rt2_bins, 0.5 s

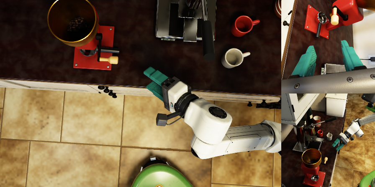R 371 579 1089, -13 86 -50, 26 52 82, 54. Camera 280 518 1891, 5 6 -100, 75 -66 0

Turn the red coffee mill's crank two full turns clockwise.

0 105 171 121 164 137 123 109
